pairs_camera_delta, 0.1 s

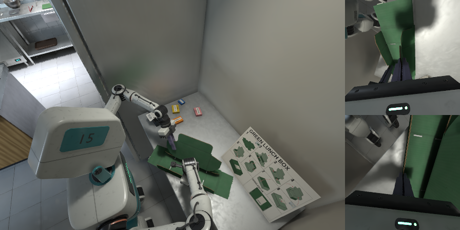R 97 386 980, 6 59 80, 44 -74 51, 2. L 12 203 1031, 30 86 41, 45 -51 73, 2. Base. Camera 1066, -4 -62 -78

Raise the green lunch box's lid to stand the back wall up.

R: position x=+0 y=+8 z=+11 rotation rx=-0.2 ry=+0.5 rz=+1.2 grip=-2 | L: position x=+3 y=+13 z=+15 rotation rx=-1.1 ry=-0.5 rz=-0.2 grip=-2 | base forward=+0 left=+0 turn_left=+0.0
